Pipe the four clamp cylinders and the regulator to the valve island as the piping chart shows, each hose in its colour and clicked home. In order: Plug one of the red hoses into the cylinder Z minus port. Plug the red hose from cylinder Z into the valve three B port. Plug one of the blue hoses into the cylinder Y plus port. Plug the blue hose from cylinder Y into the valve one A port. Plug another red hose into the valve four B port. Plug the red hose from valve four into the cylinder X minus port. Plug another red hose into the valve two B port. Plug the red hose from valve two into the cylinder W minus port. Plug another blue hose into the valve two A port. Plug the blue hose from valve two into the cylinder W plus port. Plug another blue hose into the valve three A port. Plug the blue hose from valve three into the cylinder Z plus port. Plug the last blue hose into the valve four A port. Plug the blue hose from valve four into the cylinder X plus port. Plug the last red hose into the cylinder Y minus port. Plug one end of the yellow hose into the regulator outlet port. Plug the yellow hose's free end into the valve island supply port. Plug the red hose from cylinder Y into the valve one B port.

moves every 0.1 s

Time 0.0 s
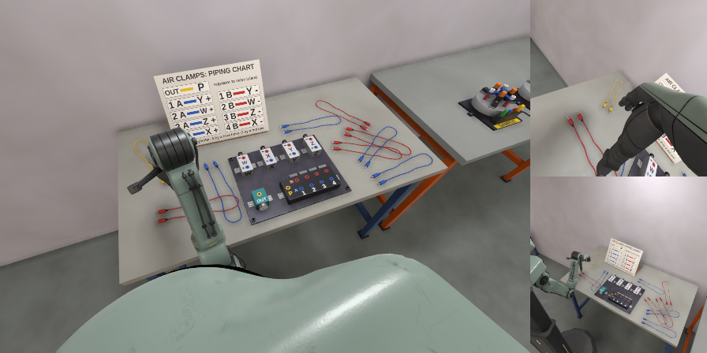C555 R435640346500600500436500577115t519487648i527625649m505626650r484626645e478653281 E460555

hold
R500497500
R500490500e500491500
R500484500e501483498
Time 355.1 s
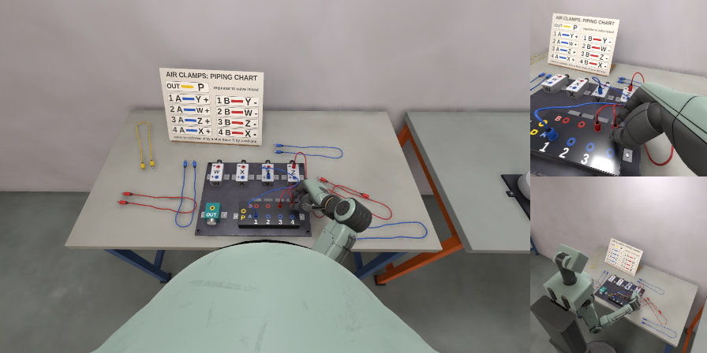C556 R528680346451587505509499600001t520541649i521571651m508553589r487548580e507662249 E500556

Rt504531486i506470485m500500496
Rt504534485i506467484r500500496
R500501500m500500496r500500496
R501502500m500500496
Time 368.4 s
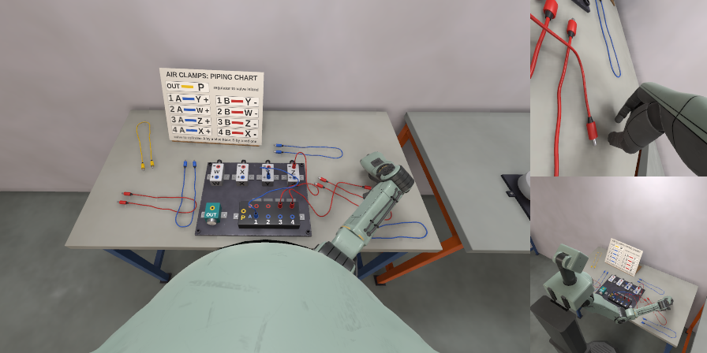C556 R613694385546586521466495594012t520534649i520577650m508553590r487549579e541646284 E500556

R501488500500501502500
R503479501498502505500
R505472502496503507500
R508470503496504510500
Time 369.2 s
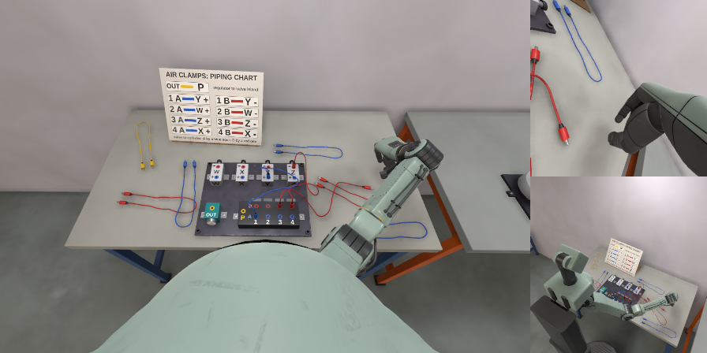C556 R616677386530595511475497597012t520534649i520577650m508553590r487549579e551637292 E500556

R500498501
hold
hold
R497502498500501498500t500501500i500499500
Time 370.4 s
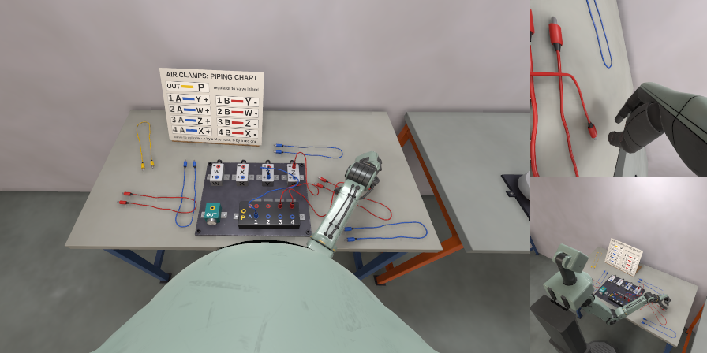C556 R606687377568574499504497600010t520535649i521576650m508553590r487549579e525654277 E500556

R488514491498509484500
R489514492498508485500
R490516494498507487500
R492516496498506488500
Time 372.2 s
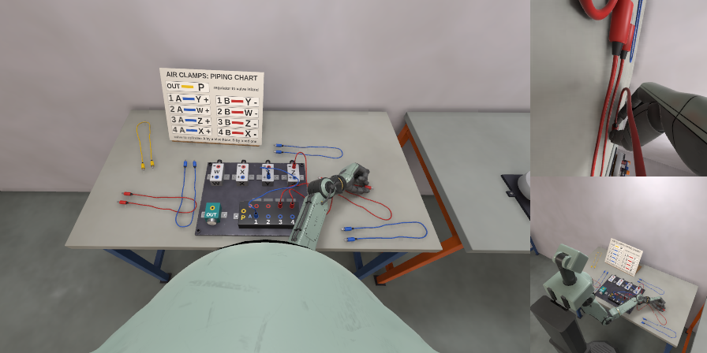C556 R602696373586549486518497598005t519540649i521574651m508553590r487549579e515658272 E500556

Rt500504500
Rt500504500i501490499
Rt500502499i501492498
Rt502509497i503485495m500499497r500500498
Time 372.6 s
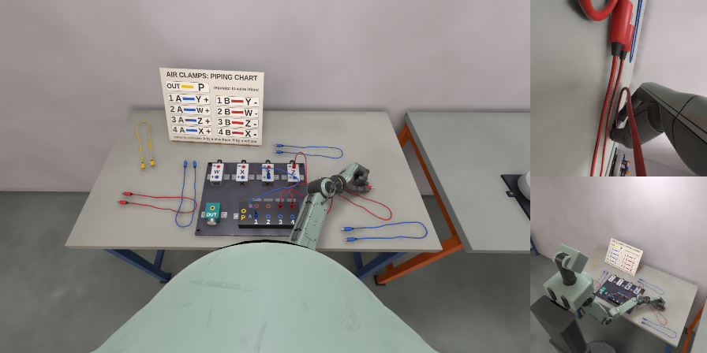C556 R602696373586549486517497598001t519542649i521571652m508553590r487549579e515658272 E500556

Rt503517494i504478491m500499496r500500496
Rt503520493i505476490
Rt502520493i504476491m500500496r500500497
Rm500500496r500500497
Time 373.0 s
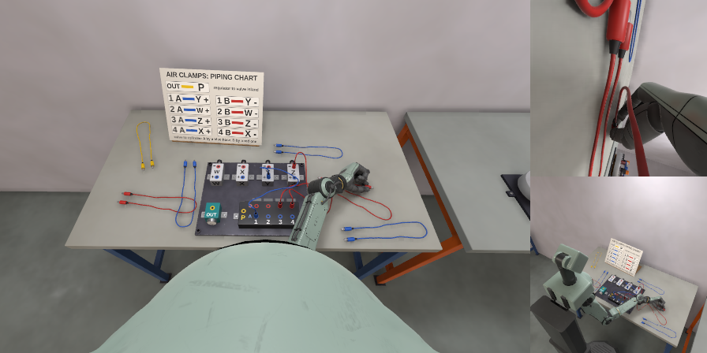C556 R602695373586549487517496598000t519543648i523569651m508552586r487549576e516658272 E500556

Rm500500496r500500497
R500501499m500500496r500500497
R500496499t503520493m500500496r500501497
R501488499
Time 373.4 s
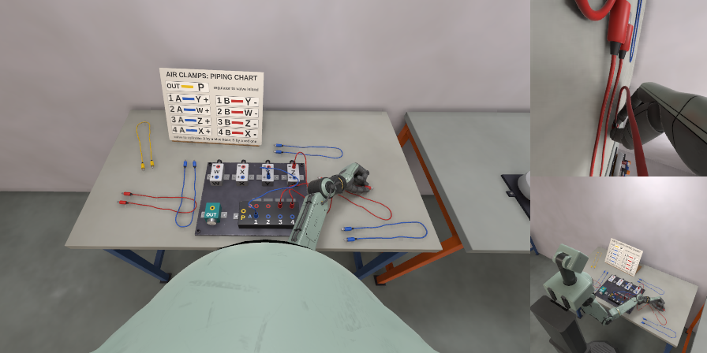C556 R602695372586549486518497598000t519542648i521569651m508552580r487549572e515658271 E500556

R501480500t502515495i503482493m500500497r500501497
R500481500t502509497i502488496m500501497r500501497
R500487500i502489496
R500493500m500501498r500501498
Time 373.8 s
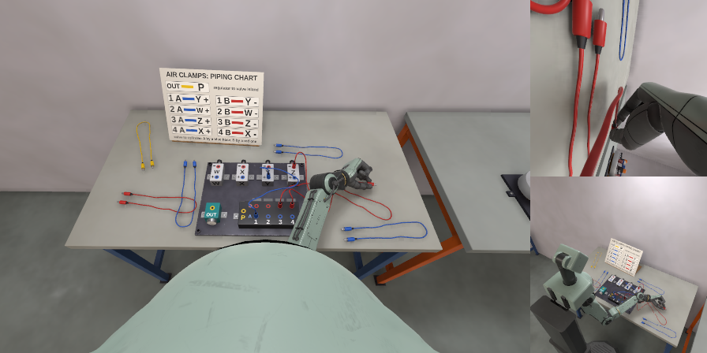C556 R602688373586550486518497598001t519541648i522568651m508553577r487551568e515658272 E500556

Rt502511497i502490497m500501499r500501499
hold
hold
hold
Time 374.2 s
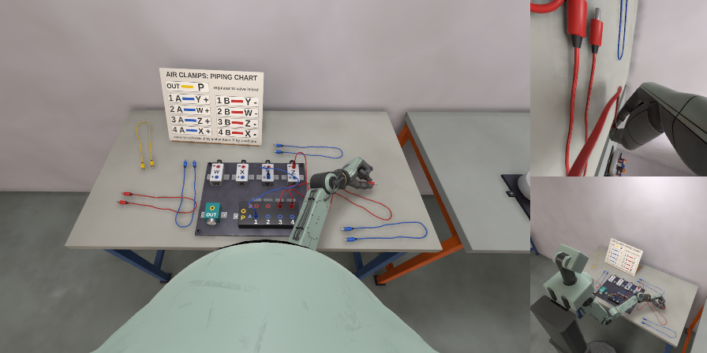C556 R602687372586550486518498598001t520541648i522569651m508554576r487552567e515658271 E500556

R499496500500500501500
R497492501500500502500
R495486501501500504500
R493479501501500506500
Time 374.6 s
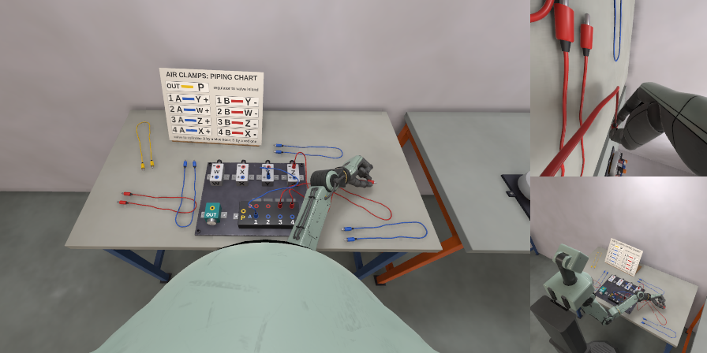C556 R601685373584552486518498598001t520541648i522569651m508554576r487552567e515658272 E500556

R491472501501500508500
R489467502501500509500t501511497i501488496
R488464502501500510500t502513496i502486495
R488463501501500511500t502516495i503484494
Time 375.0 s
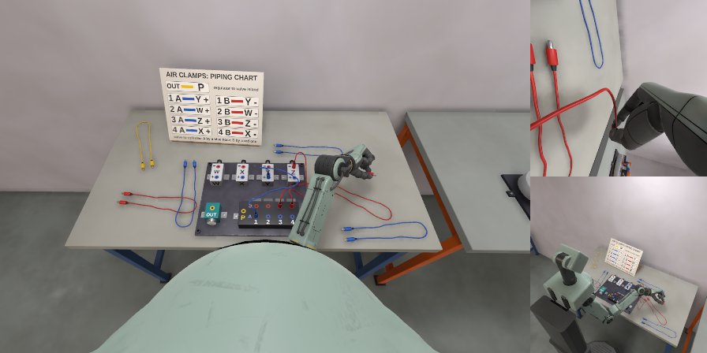C556 R595670373576563488517498598001t520541648i521569651m508554576r487552567e517657275 E500556

R487464502501500511500t502518495i503482494
R485466502501500511500t502520494i503481493
R481471503501501511500t502522493i503479492
R477477503501501512500
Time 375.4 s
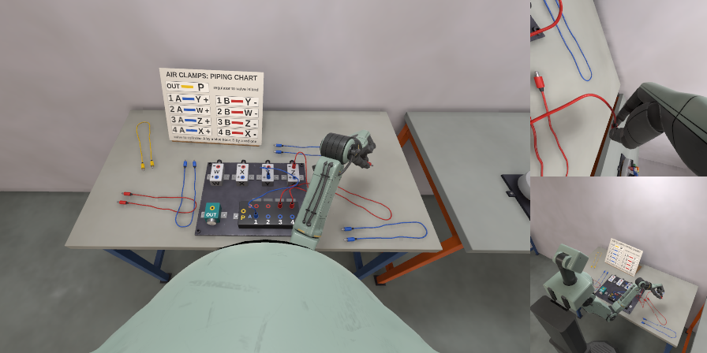C556 R589657374567574490517499599000t520542649i522569651m508554576r487552567e519654282 E500556

R473483504501501513500i503478491
R469487505502501513500
R466491505502500513500
R465493505501500513500
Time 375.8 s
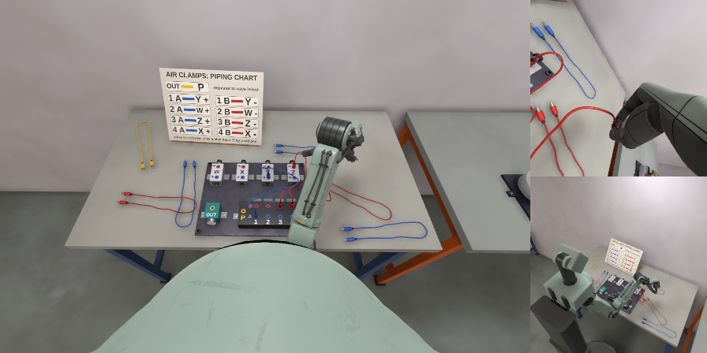C556 R573651376550586492517499599000t520542649i521568651m508554576r487552567e520651287 E500556

R465495505501501513500
R465495505502501513500
R465495505501500514500
R464496505501500514500
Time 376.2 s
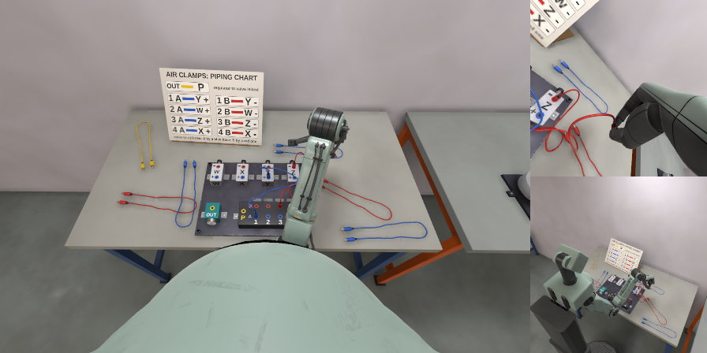C556 R559649378534594494518500598000t520542649i521568651m508554576r487552567e518650290 E500556

R465497505502501514500
R465498505502501514500
R465500505502500515500
R465501505502500515500t502518494i503481493
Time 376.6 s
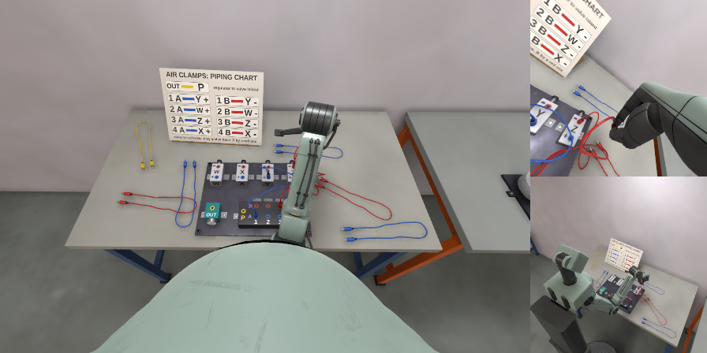C556 R542648381514599497518501598000t520542649i521568651m508554576r487552567e516649292 E500556

R466502504502500515500t503520493i504479492
R465503504502500515500t503521492
R465503505502500515500
R466503505502501515500t502519493i502480493
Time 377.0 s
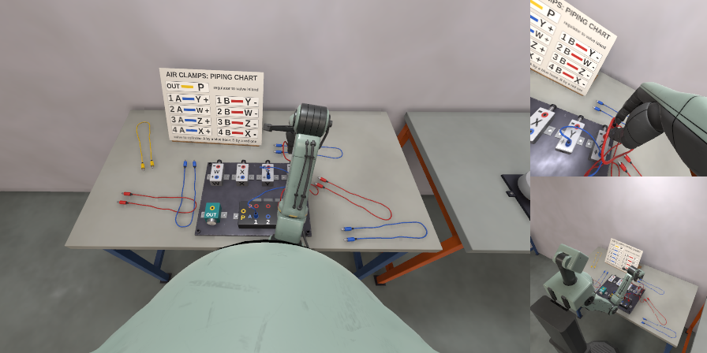C556 R523649383489599500518502598000t520542649i523569651m508554576r487552567e514650291 E500556

R466504505502501515500t502521492i502478491
R466506505502500514500
R468510504502500514500t503519493i504480492
R470514504502501513500t503521493i504479492
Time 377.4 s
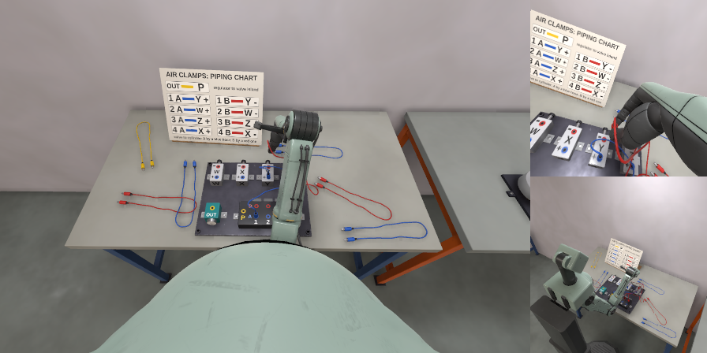C556 R509651385470596502518503598000t520542648i521568651m508554576r487552567e512652288 E500556

R472518504502501512500t502521493i504477491
R475522503502500510500
R479524503502500508500
R481524502501501506500
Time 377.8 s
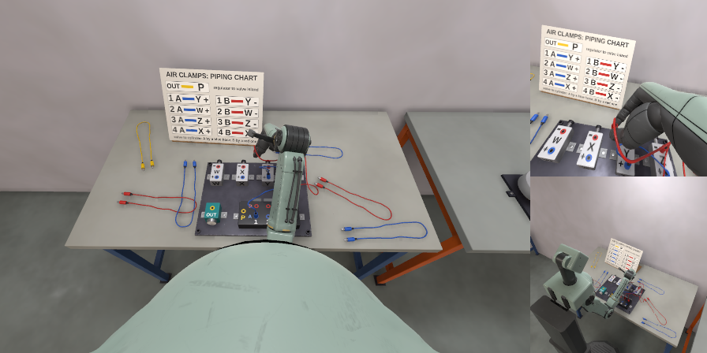C556 R495661387454588505518504598000t519542649i521568651m508554576r487552567e509655281 E500556

R485520502501501503500
R489515502501500502500t502518494i504480492
R493510501t501516495i503482494
R496507500t501510497i502488496
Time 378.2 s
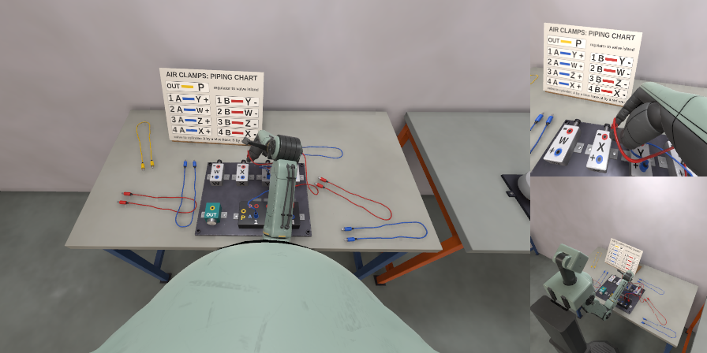C556 R490668388450587505518504598000t519542649i522568651m508554576r487552567e507657278 E500556

hold
hold
hold
hold
hold
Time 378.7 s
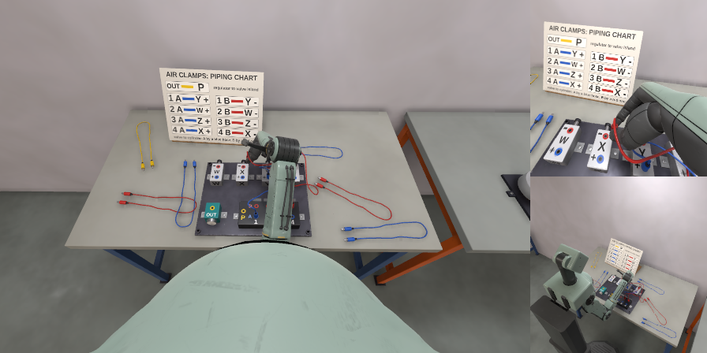C556 R489668388450587506518504598001t519541649i522568651m508554576r487552567e507657277 E500556

R498503501501500499500
R494506501502500499500
R490511502504500499500
R488514503505501499500
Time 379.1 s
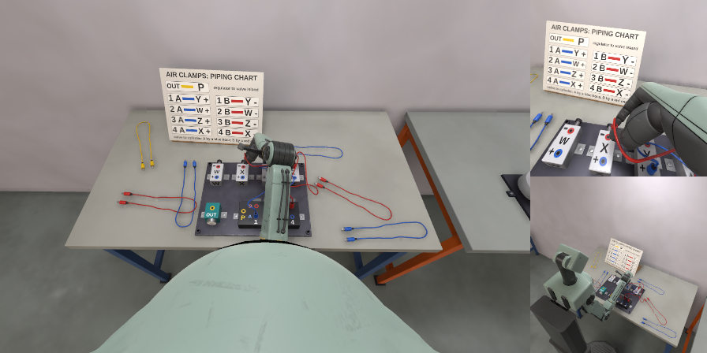C556 R486672389452587509518500598001t519541649i522568651m508554576r487552567e506657275 E500556

R489515502504501499500t501512497i502487496
R493514501503500499500t501511497i502488496
R497511500
R499506500
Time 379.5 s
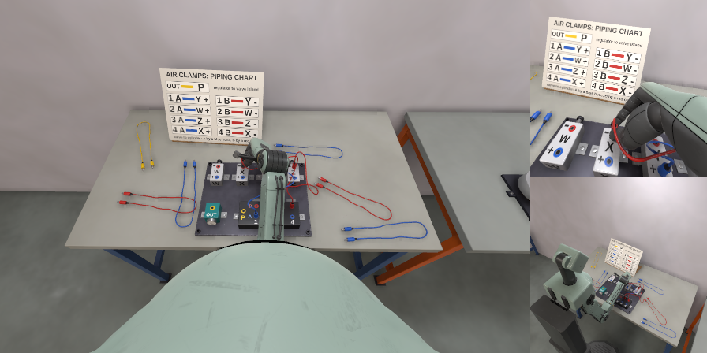C556 R484677390453587512518496598001t519541649i522568651m508554576r487552567e505659271 E500556

R500502500
hold
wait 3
R500501500
R499501500500500499500
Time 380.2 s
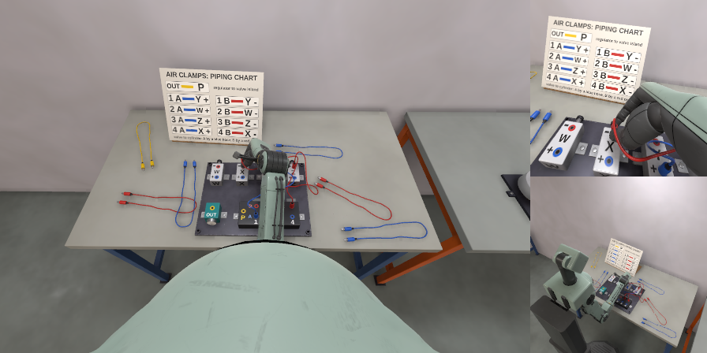C556 R484678390453587512518496598001t519541649i522568651m508554576r487552567e505659271 E500556

R499502500
R500502500
R500503500
R500504500t501513496i502486495
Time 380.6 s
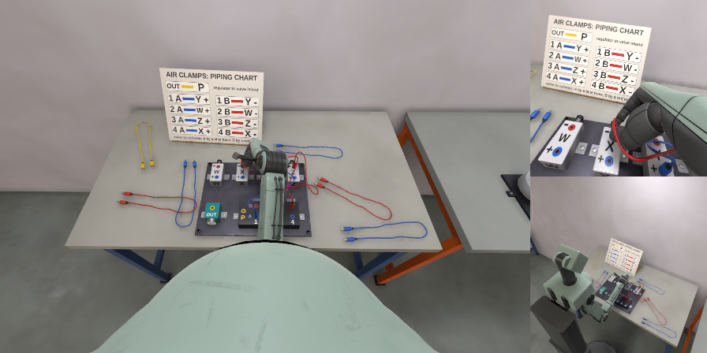C556 R483678390453588513518495598001t519541649i522568651m508554576r487552567e505659271 E500556

R500505500t502515496i503484495
Rt502517495i503482494
Rt502519494i503480493
Rt502522493i503479492
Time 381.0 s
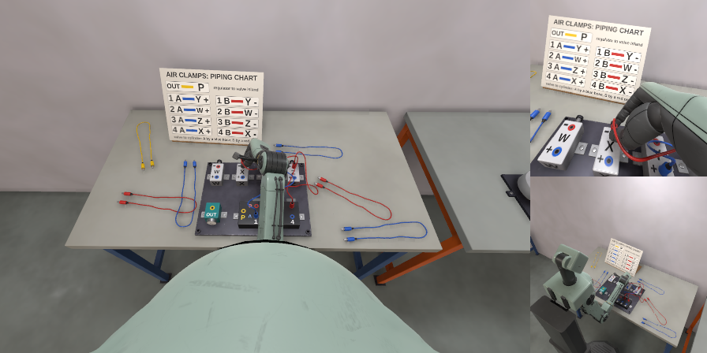C556 R483678390453587513518495598001t520541649i522567651m508554576r487552567e505659271 E500556

Rt502523492i504478491
hold
hold
R499501500
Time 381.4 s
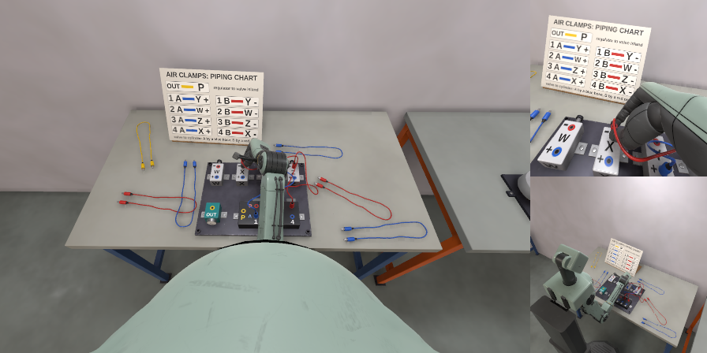C556 R483678390453587513518495598001t519541649i522566651m508554576r487552567e505659271 E500556

R499497500
R500497500
Rt502517495i503484494
Rt502512497i502489496
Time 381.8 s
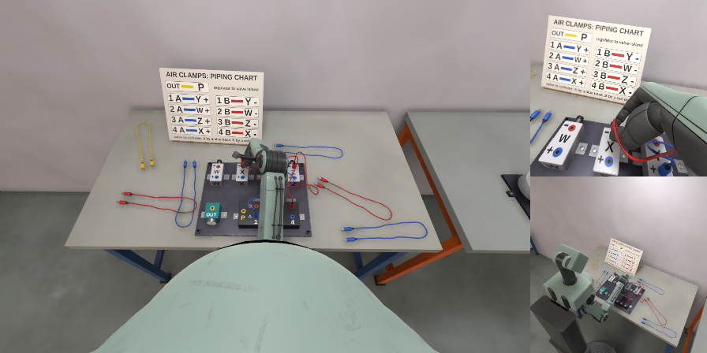C556 R484678390453588512518496598001t519541649i522567651m508554576r487552567e505659271 E500556

hold
hold
R500500500499500500500
R500500500497500500500
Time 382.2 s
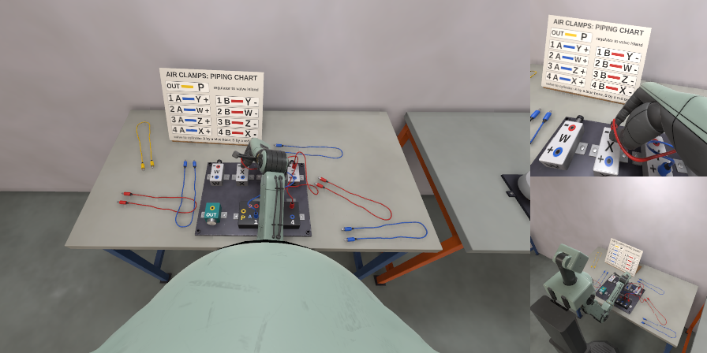C556 R484678389453588511518497598001t519540649i522567651m508554576r487552567e505659271 E500556

R500501501497500500500
R500502501
R500503500
R500503499
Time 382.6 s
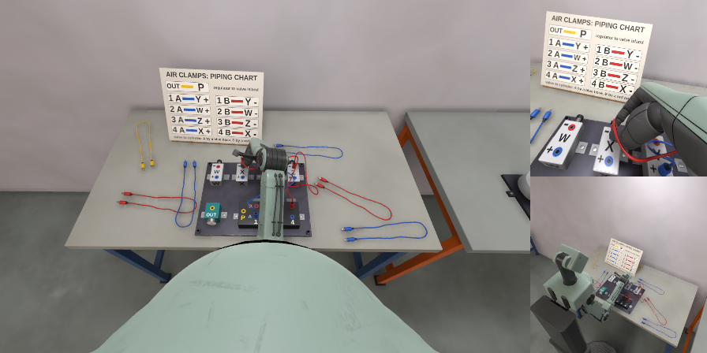C556 R484678390453588510518499598001t519540649i522567651m508554576r487552567e505658273 E500556

R500503499
Rt501514496i502486496
Rt502516495i503484495
Rt502518494i503482493
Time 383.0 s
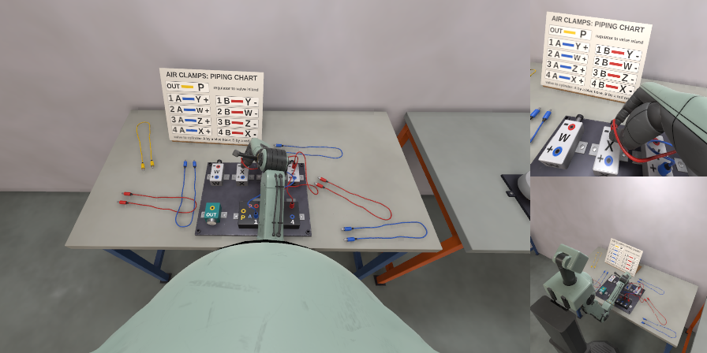C556 R484678390453588510518499598001t519540649i523567651m508554576r487552567e505658273 E500556

Rt502521493i503480492
Rt502523492i503478491
Rt503524492i504477491
Rt503524492
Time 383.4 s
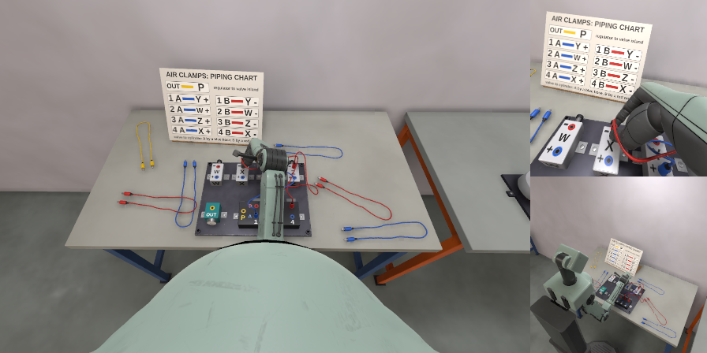C556 R484678390453588510518499598001t519541649i522566651m508554576r487552567e505658273 E500556

hold
hold
R499504500
R500505499
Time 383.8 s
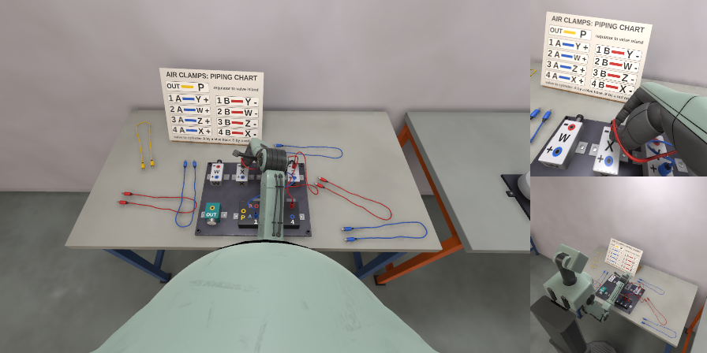C556 R484678390453588510518499598001t519540649i522566651m508554576r487552567e505658273 E500556

R500506499
hold
R499506500
hold
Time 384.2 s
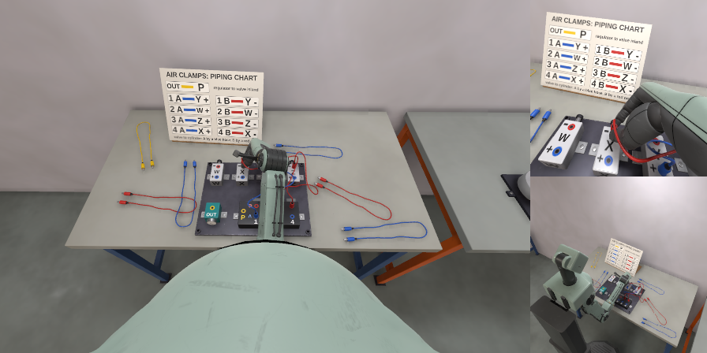C556 R484678390453588510518498598001t519540649i522566651m508554576r487552567e505658273 E500556

hold
hold
R499504499
R499501499
R499499500
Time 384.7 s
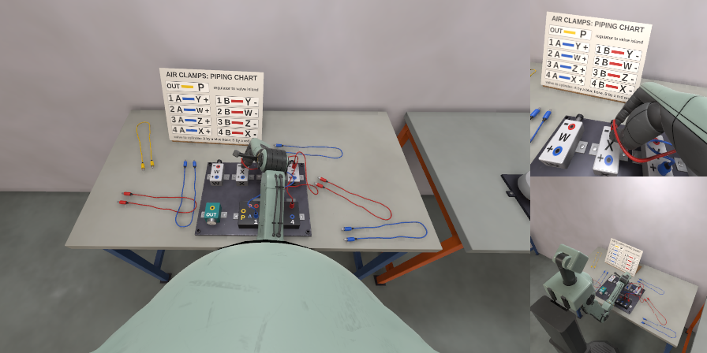C556 R484679390453588510518499598001t519540649i522566651m508554576r487552567e505658272 E500556

R500496501
R500495500t503518495i503483494
Rt502512497i502488496
R500500500
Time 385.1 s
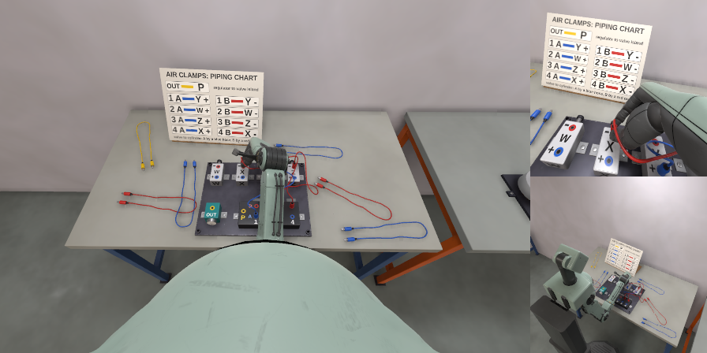C556 R484677390453588510518499598001t518541649i523567651m508554576r487552567e505658273 E500556

Rt502513497
hold
hold
R500500499
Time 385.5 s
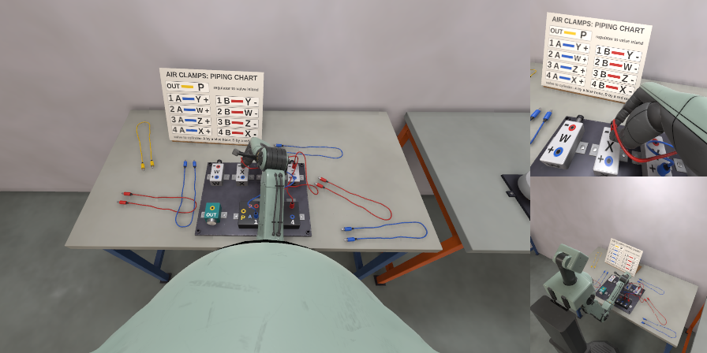C556 R484677390453588510518499598001t518540650i522567651m508554576r487552567e505658273 E500556

R501501498
hold
R500501500
hold
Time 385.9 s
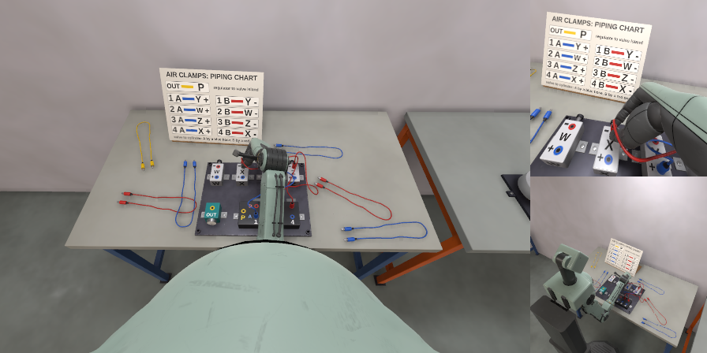C556 R484678389453588510518499598001t518540650i522567651m508554576r487552567e505658272 E500556

R500501500
R500502500
R500503500
R500503500
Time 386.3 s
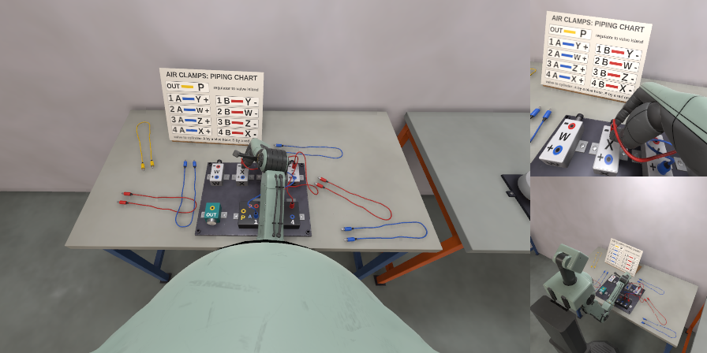C556 R484679389453588510518499598001t518540650i522567651m508554576r487552567e505658272 E500556

R500503499
R500503500t502514496i502486496
R500503500t502517495i502484495
Rt503519494i503482493
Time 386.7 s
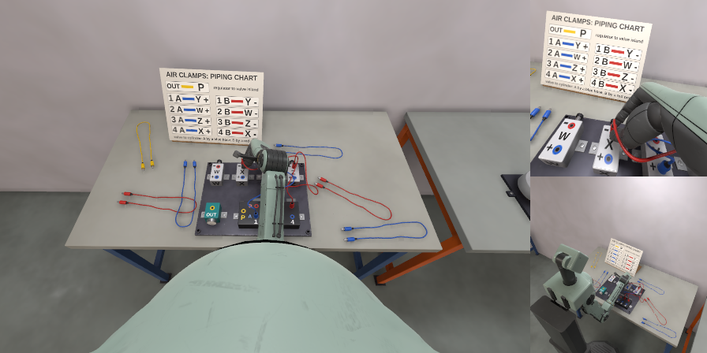C556 R484679389453588510518499598001t518541649i522566651m508554576r487552567e505658272 E500556

Rt503521493i503479492
Rt503523492i503478491
Rt504525491i504476490
hold
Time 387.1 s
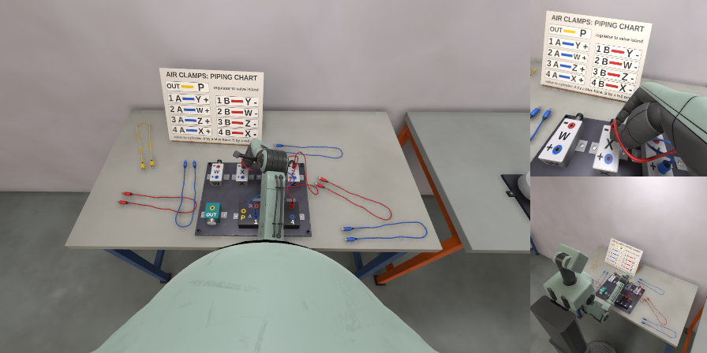C556 R484679389453588510518499598000t518541649i522566651m508554576r487552567e505658272 E500556

Rt504524492
hold
hold
R499503500
R499504500
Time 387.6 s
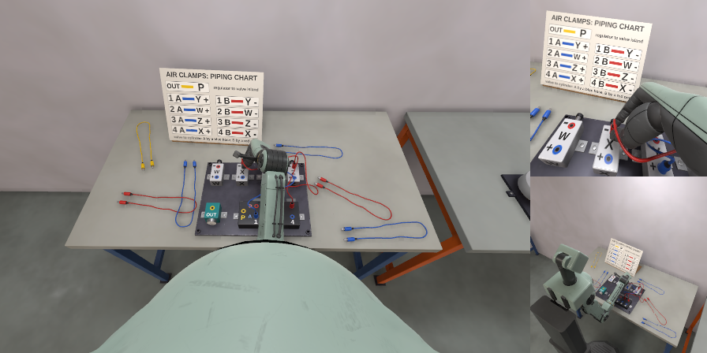C556 R484679389453588510518499598000t518541649i522566651m508554576r487552567e505658272 E500556

R500505500
R500505500
R499506500
hold
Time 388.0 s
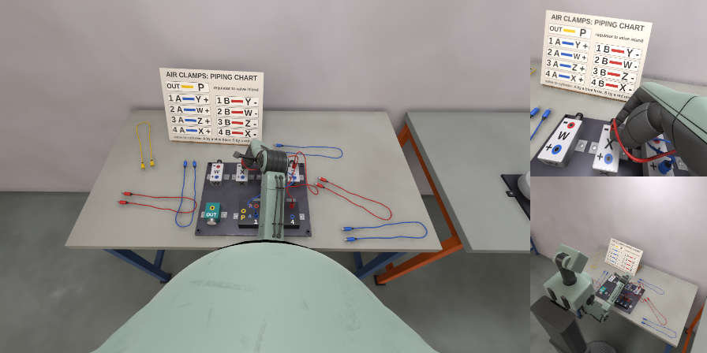C556 R484680390453588510518499598000t518541649i522566651m508554576r487552567e505658272 E500556

hold
hold
hold
R500505499
hold
